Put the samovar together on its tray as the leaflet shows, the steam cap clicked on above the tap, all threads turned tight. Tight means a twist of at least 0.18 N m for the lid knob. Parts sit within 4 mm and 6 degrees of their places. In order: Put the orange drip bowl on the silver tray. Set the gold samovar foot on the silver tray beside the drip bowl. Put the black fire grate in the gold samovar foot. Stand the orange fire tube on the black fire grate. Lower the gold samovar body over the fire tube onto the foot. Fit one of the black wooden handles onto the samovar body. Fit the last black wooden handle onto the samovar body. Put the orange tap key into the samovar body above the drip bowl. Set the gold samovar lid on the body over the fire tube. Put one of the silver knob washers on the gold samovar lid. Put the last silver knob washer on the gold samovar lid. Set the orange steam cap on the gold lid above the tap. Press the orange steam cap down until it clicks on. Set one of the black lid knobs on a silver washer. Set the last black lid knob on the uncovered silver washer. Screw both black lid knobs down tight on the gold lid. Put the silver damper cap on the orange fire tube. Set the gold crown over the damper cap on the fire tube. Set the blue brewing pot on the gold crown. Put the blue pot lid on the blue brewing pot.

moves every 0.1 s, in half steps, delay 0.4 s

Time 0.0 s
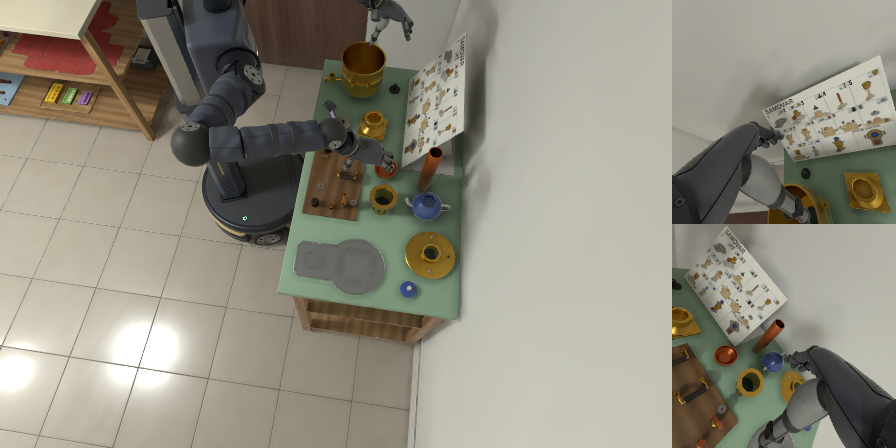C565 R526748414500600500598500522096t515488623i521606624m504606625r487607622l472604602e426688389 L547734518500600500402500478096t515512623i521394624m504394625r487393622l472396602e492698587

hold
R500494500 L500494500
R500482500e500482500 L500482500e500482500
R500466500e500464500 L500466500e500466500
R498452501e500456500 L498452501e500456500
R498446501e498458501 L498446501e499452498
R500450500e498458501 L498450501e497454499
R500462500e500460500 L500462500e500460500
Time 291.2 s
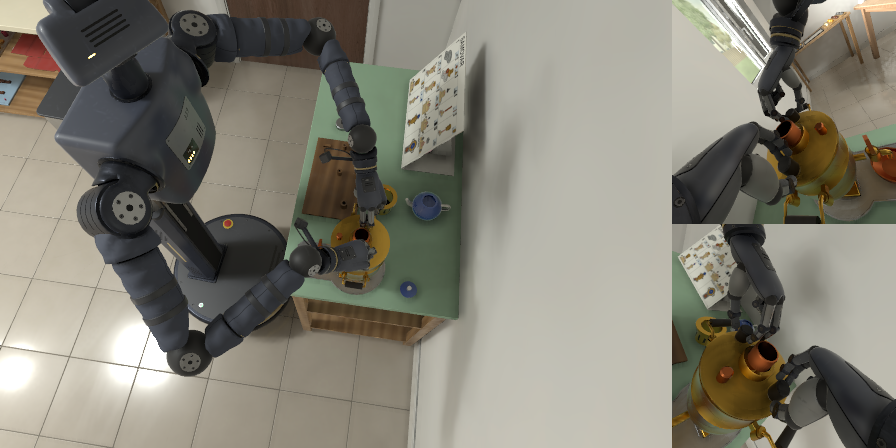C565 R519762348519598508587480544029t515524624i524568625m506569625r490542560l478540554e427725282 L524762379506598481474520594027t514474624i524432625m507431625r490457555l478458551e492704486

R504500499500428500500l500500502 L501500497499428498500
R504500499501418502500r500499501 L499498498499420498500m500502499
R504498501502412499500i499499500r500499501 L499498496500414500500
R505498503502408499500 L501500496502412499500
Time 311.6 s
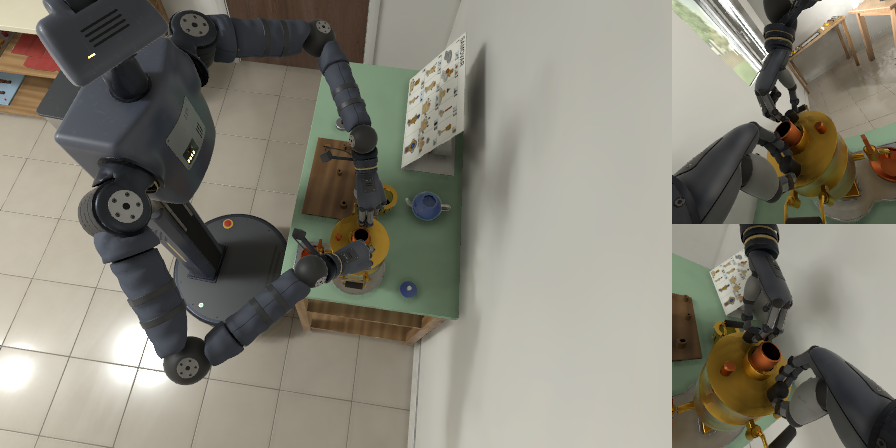C565 R519761348518598510586479547019t512530624i524564626m507564626r490543556l478542551e428721280 L524762379503598480485521597019t514469624i524435625m506437625r489457556l478458551e493704485

R500502500500524500500t506516496m499492497
R498500501500528500500e499520515
R500500500500528500500
R500502500500518500500 Lt499482494m500507497
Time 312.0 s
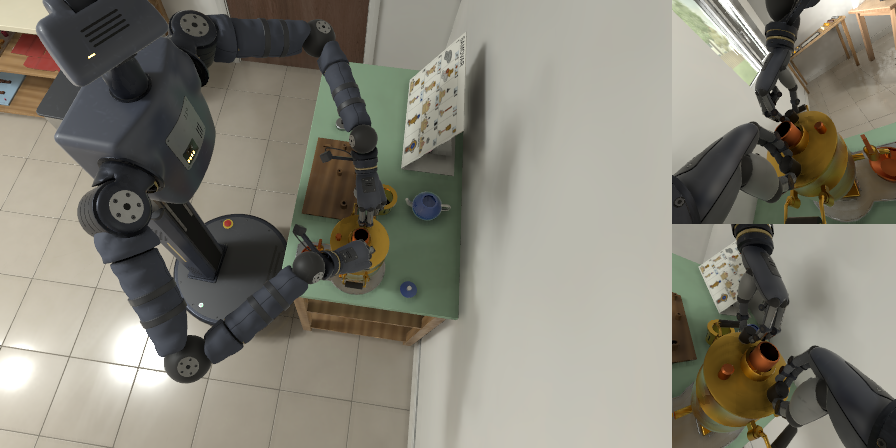C565 R519761348519598509588479542019t513529624i524564626m507564625r490543556l478542551e427723281 L524762379504598480485521597019t514470624i524435625m506437625r489457556l478458551e493704485

hold
Rt507515495
hold
R500500500500502500500
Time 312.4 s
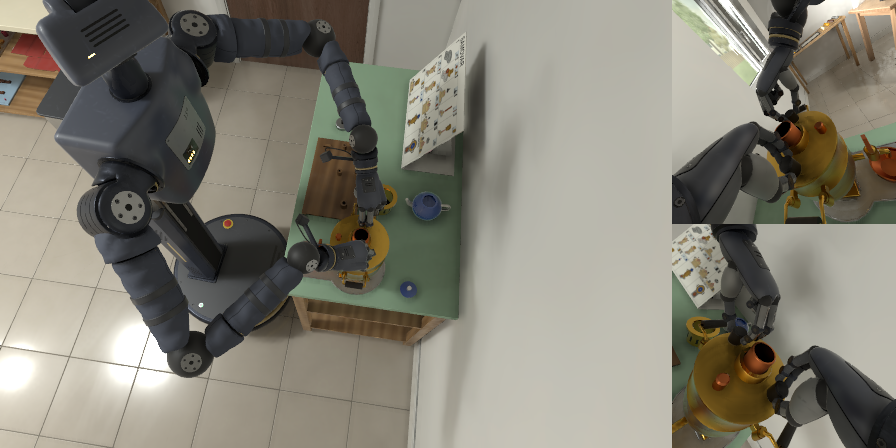C565 R519761348520598506594479526019t513530624i524564626m506564625r490543556l478542551e427727284 L524762379504598480485521597019t514469624i524435625m506437625r489457556l478458551e493704485

R500500500500510500500
R500500500500520500500t508518495i498489497m500491497
R501500502500524500500m500491496
R501500502499522498500t508519494
R500500500499514498500t508518495m499492497
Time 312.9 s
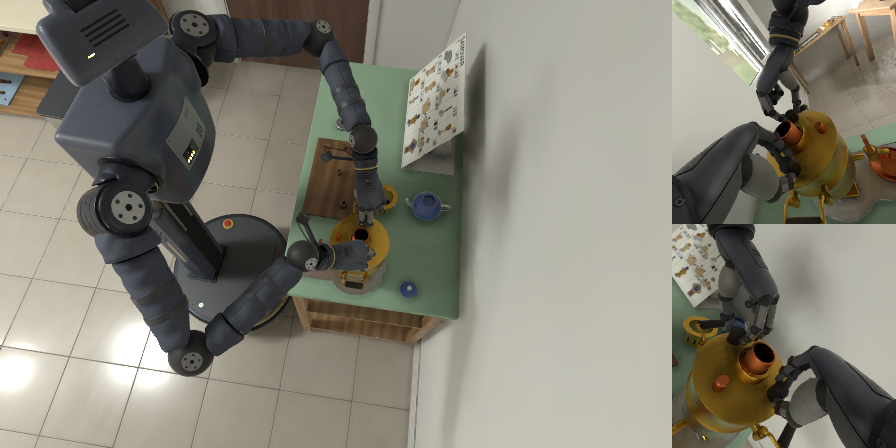C565 R519761348520598506594479526019t513530624i524564626m506564625r490543556l478542551e427727284 L524762379504598480485521597019t514470624i524435625m506436625r489457556l478458551e493704485

hold
R501500502500494500500t508517495m499494498
R501500502500486500500
Rt508516496i498490497m500495498
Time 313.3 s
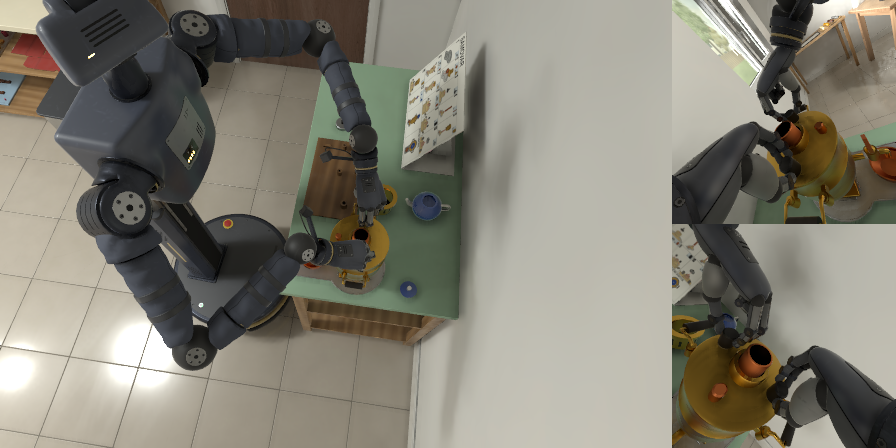C565 R519761348521598502597479510019t513529624i524564626m507563625r490543556l478542551e428731288 L524762379504598480485521597019t514470624i524435625m506437625r489457556l478458551e493704485

hold
Rm500496498
Rt506515496
hold
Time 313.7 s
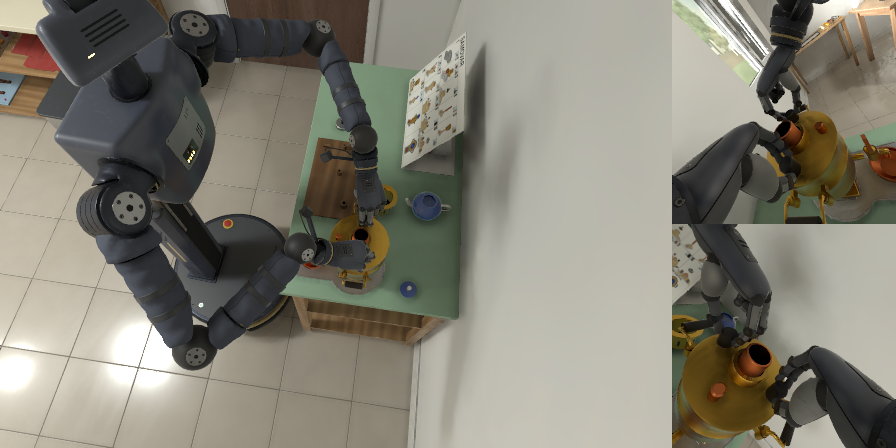C565 R519761348521598503597479515019t515529624i524564626m506562625r490543556l478542551e428730287 L524762379504598480485521597019t514470624i524435625m506437625r489457556l478458551e493704485

R499502503500512500500
R499500504500526500500m500497499
R499500504502534499500
R501500504502532499500
R501500504500520500500
hold
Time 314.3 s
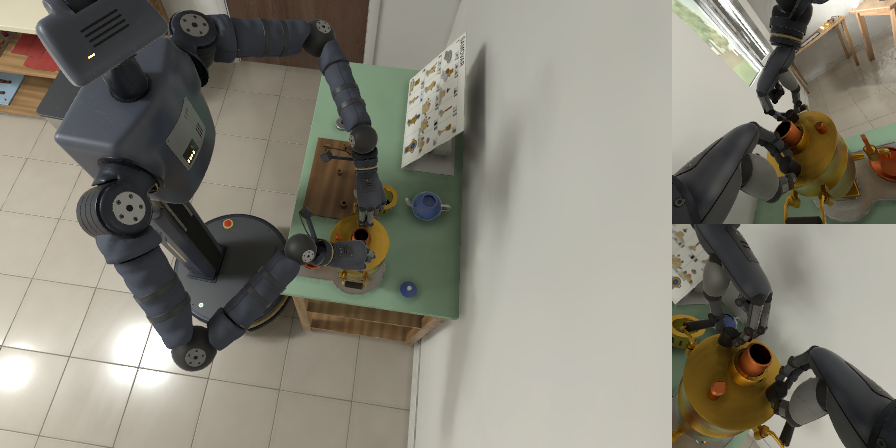C565 R519761348521598502597479510019t514529624i524564626m506562625r490543556l478542551e428732289 L524762379504598480485521597019t514470624i524435625m506437625r489457556l478458551e493704485

R501500502499494498500t510514496 Lt500481494
R501500502499488498500
R499500503500490500500
hold
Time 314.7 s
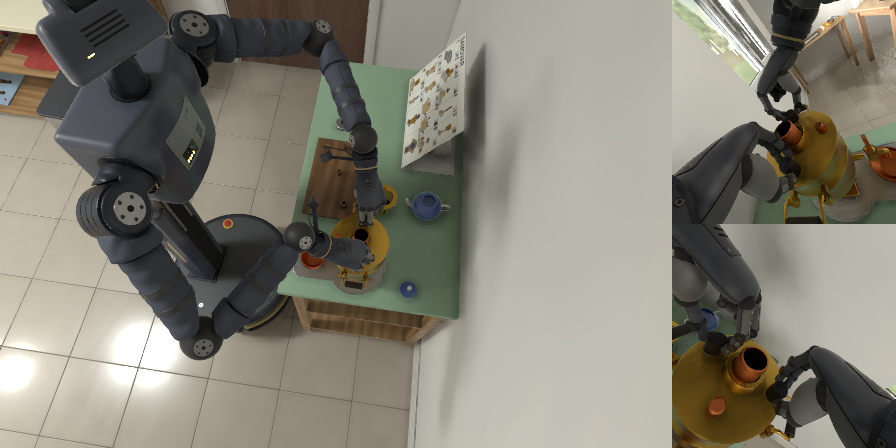C565 R519761348520598498598480492019t512530624i524564626m506562625r490543556l478542551e429735293 L524762379504598480485521597019t514470624i524435625m506437625r489457556l478458551e493704485

hold
R501500504502508499500
R501500504502516499500e509508514
R501500504500520500500
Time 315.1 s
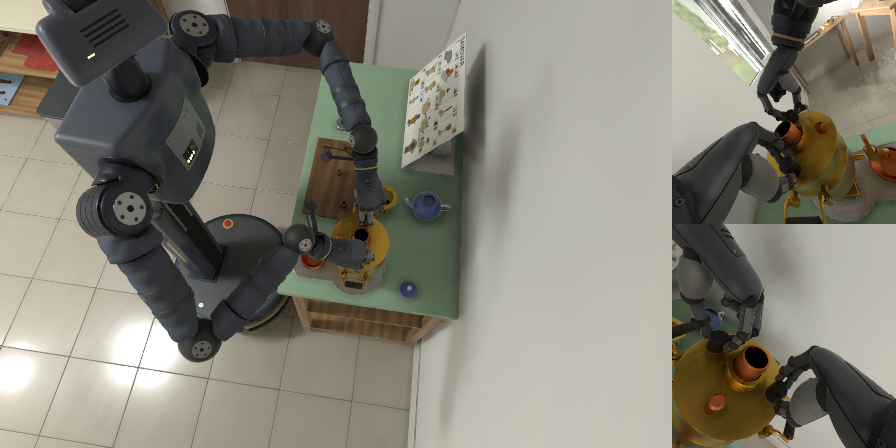C565 R519761348521598499598479499019t513530624i524565626m506562625r490543556l478542551e429734292 L524762379504598480485521597019t514470624i524435625m506437625r489457556l478458551e493704485

R501500504500520500500
R501500504500514500500
R501500504499504498500
R501500504499494498500
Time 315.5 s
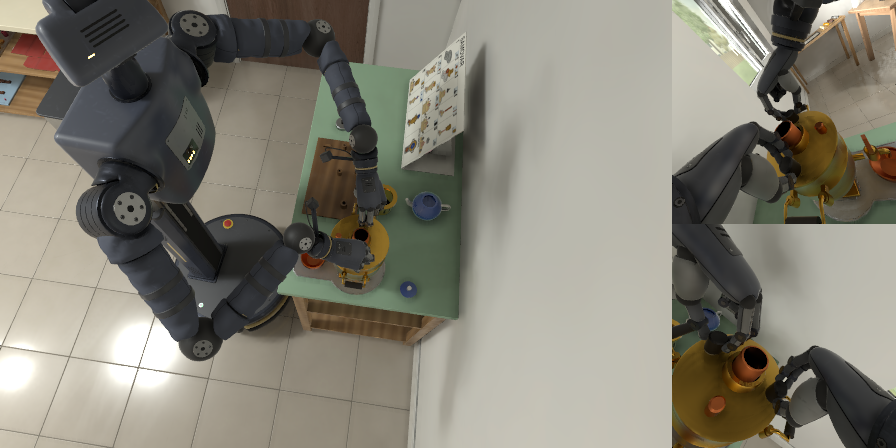C565 R519761348520598498598480492019t512530624i524564626m506562625r490543556l478542551e430735294 L524762379504598480485521597019t514470624i524435625m506437625r489457556l478458551e493704485

R499500504502488499500
R499500504502490499500
hold
hold
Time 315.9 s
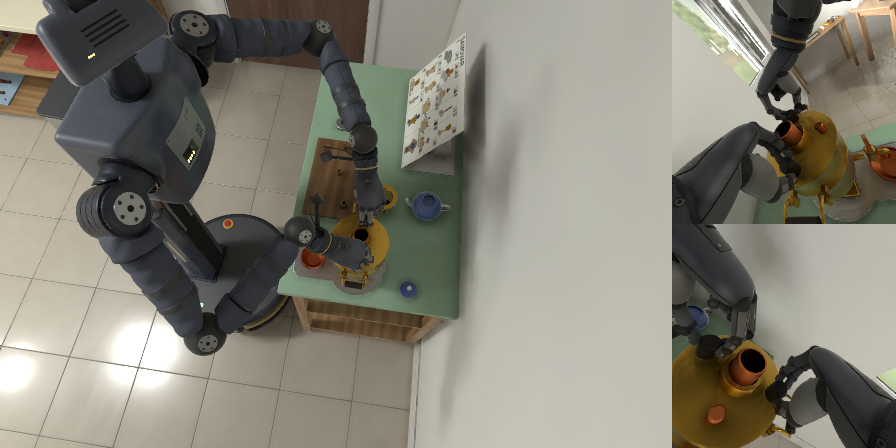C565 R519761348520598496597479485018t512530624i524565626m506561625r490543556l478542551e431736295 L524762379504598480485521597019t514470624i524435625m506437624r489457556l478458551e493704485

L499500498498510501500
L499500498498518501500
L499500498500520500500
L499500498500520500500
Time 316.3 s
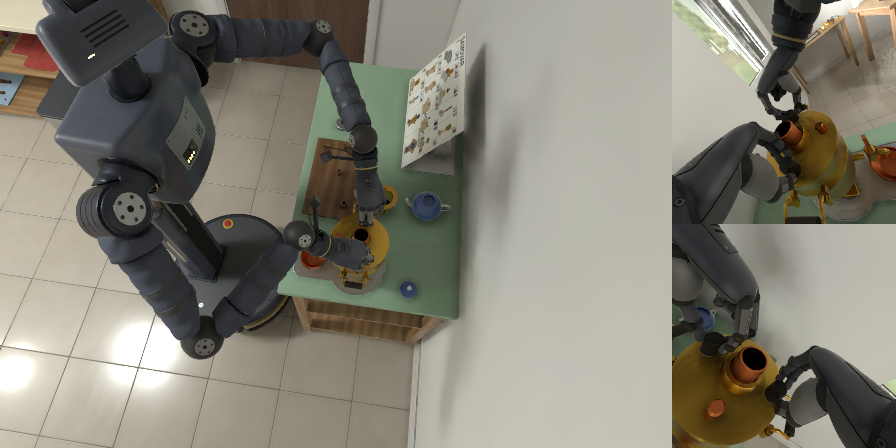C565 R519761348521598498597479490018t513530624i523565626m506561625r490543556l478542551e430735294 L524762379504598480485521597019t514470624i524436625m506437624r489457556l478458551e493704485

L497500499498514501500m500505498
L497500499498504501500
L497502499500494500500
L497502499500488500500
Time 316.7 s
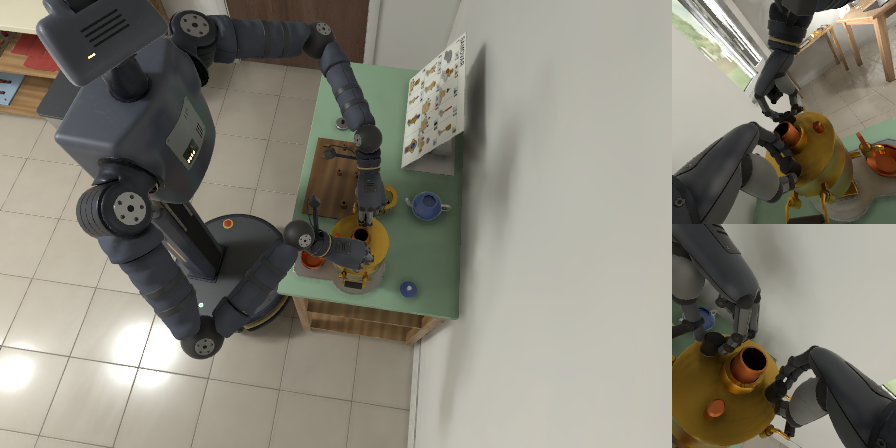C565 R519761348521598498597479491018t513530624i523565626m506561625r490543556l478542551e430735293 L524762379501598480496520598019t516471624i524435625m506438624r489457556l478458551e493705483

Lt496480493m500504499
L497500499
hold
hold
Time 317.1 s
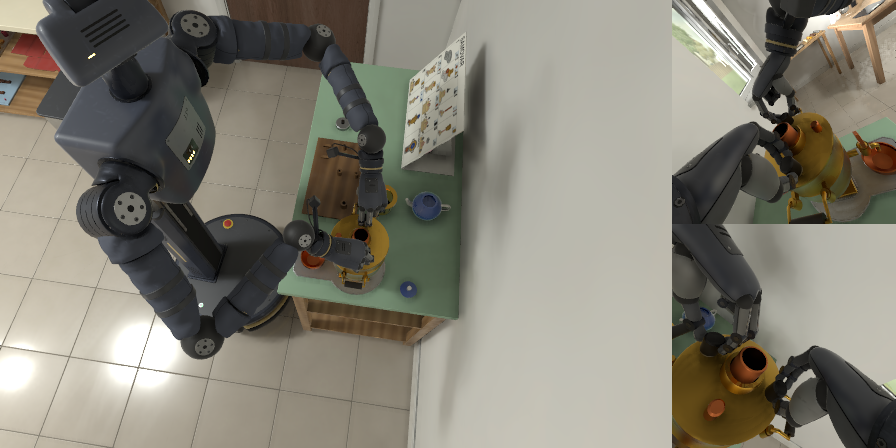C565 R519761348521598498597479491018t513530624i523565626m506561625r490543556l478542551e430735293 L524762379501598480496520598019t517471624i523435625m506438624r489457556l478458551e493705483

Rt505507499i499494499m500499500 Lt499490497i499507498m501503499
Rt500501500i500499500m500499500 Lt500499500i500499500m501500500
Rt500498500i500501500m500502500 Lt500501500i500498500m500498500
Rt501497500i500503500m500503500 Lt500502500i500497500m499497500
Rt501496500i500504500m500504500 Lt500503500i500496500m499497500
Rt501497500i500504500m500504500 Li500497500
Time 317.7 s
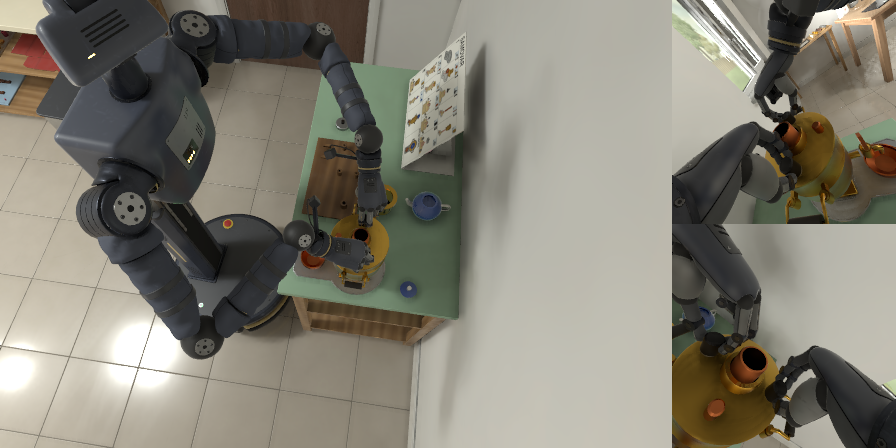C565 R519761348521598498597479491019t513529624i523565626m506561625r490543556l478542551e430735293 L524762379501598480493520598020t515471624i523435625m506438625r489457556l478458551e493705484

hold
Rt501500500m500503500r500500501l500500501 Lm501498500r500502504l500501503
Rt501500500i500500499r500500503l500498504 Lm501498500r500501503
Rt502500500i500499499m500502500r500499504l500499503 Lm501498500r500502507l501502506
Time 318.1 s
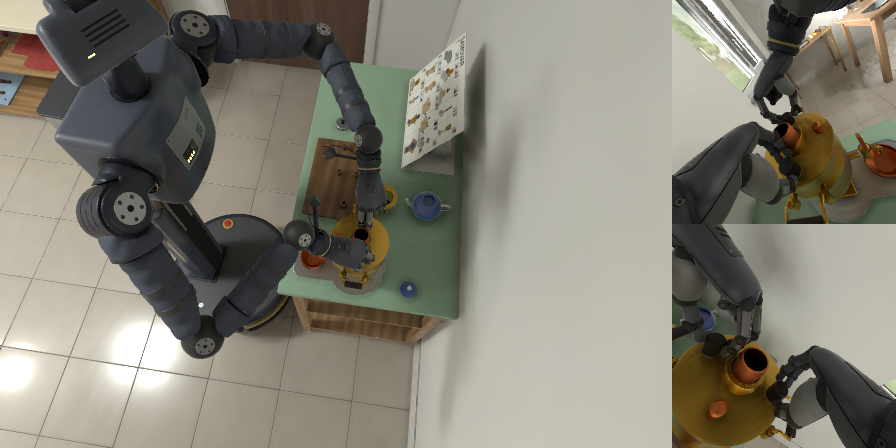C565 R519761349521598498597479491026t513526624i524569626m506565625r490543556l478542551e430736294 L524762379501598479494521598027t515475624i523432625m505434625r489457556l478458551e493705483

Rr500498507l501498505 Lr500500504l501501503
Rr500499504l501500503 Lr500500504
Rr499501503l500500503 Lr500500502l500500502
Rr500500502l500500502 Lr500500502
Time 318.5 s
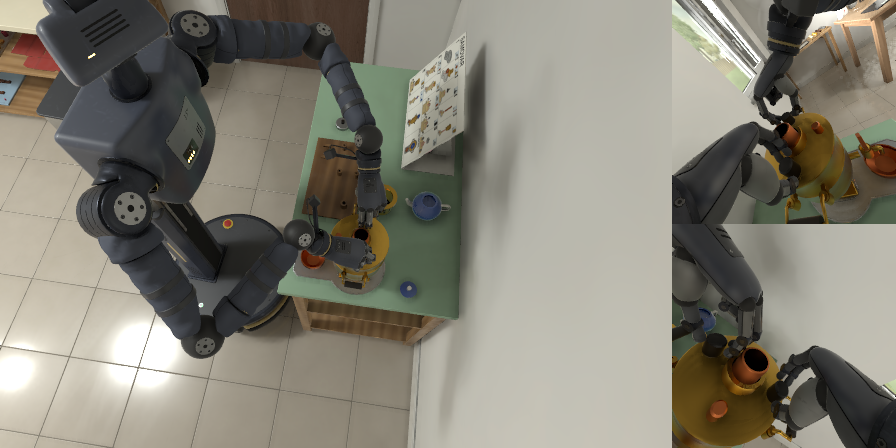C565 R519761349521598498597479491029t513525624i524570626m506568625r490543558l478541553e430736294 L524762379501598479494521598029t515475624i523431625m506432625r490458559l478459553e493705483

Rr500500502 Lr500500502
Ll500500502
Rr500499501l501500501 Lr500501501
Rt500504500i500495500m500496500r500499502l501499501 Lt500495500i500505500m500505500r500501501l501500502
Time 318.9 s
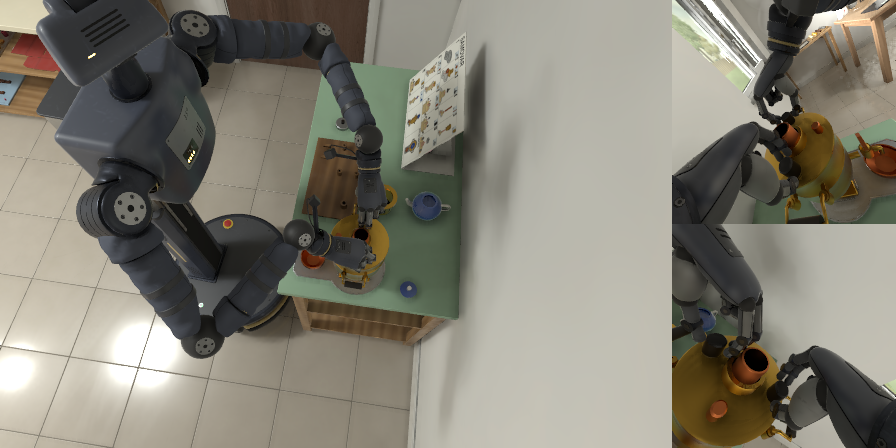C565 R519761349521598498597479491030t515525624i524570625m506569625r490541564l478540558e430736294 L524762379501598479494521598030t515476624i523431625m506431625r490459564l478460558e493705483

R498500501 L499500503
R496500501i500495500m500496500l500500501 Li500505500m500505500
Rt500499500i500499500m500499500 L498500501i500501499m500501499
Rt501504499i500497499m500498499r500500499l500500499 Lt500491497i499505498m500504498r500500498l500500498
Rt501510497i499494498m500496498r500500497l500500497 Lt501483495i499508498m500507497r500500497
Rt501514497i499493498m500494498l501500497 Lt502481494i499510498m499509497l501500497
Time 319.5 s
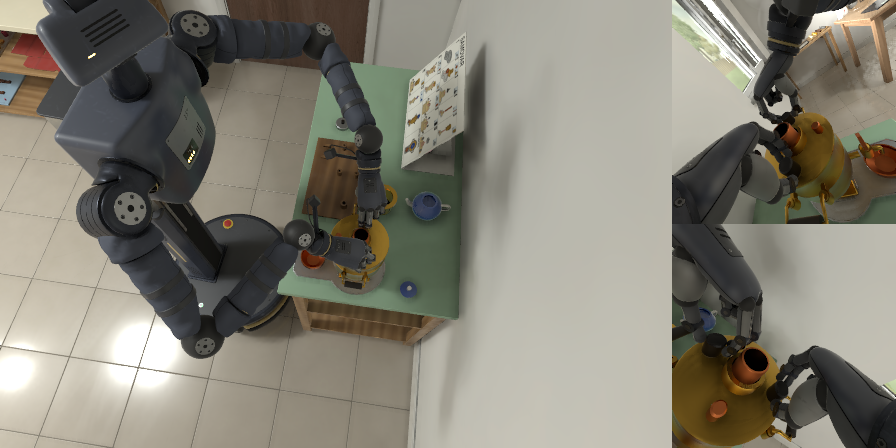C565 R518761349521598498597479491024t515527624i524566626m506566625r490540566l479539559e430736294 L524762379501598479494521598023t515473624i524434626m506435625r490459566l479461560e493705484

Rt501513497i499493498r500500497 Lr500500497
R500498500500502500500t501511497r500500497l501501497 Li499510497m499509497r500500497l501499498
Rt501511497i499492498 Ll500500498
R500498500500500500500r500500497 Lr500500497l500500498
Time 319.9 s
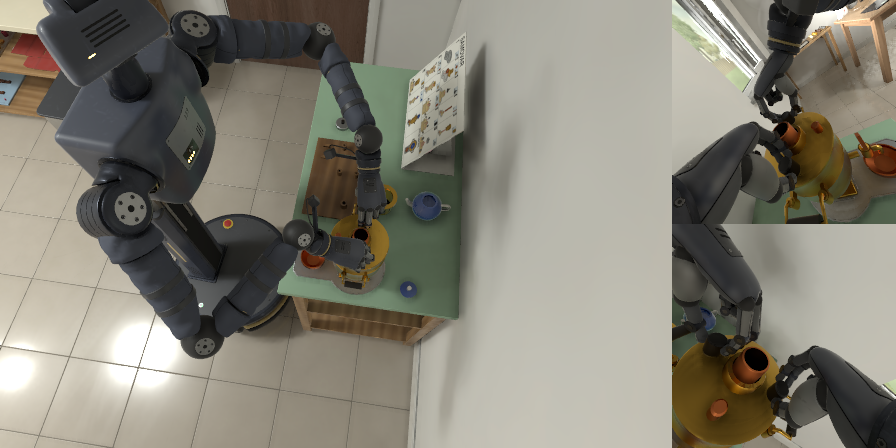C565 R518762349521598498597479490021t515529623i524565625m506564624r490540564l479539557e429736294 L524762379501598479494521598020t515470624i524435625m506435625r490459563l479460558e493705484

Rr500500497l500500498 Ll500500498
hold
Rr500501497l500500498 L499498503t502483495r500499497l500499498
hold
Lt501484495l500499498
